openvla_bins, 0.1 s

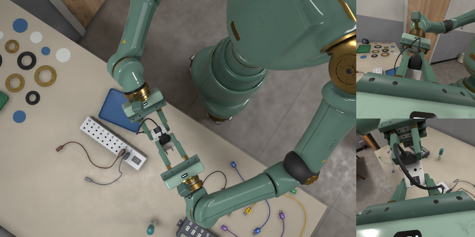R -59 38 748, 37 80 48, -87 48 -12, 44. L -35 63 697, -48 -86 17, 87 -47 11, 34. Camera 994, 0 -9 -100

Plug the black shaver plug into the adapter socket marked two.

128 128 128 128 128 128 80 128 126 125 128 128 128 55
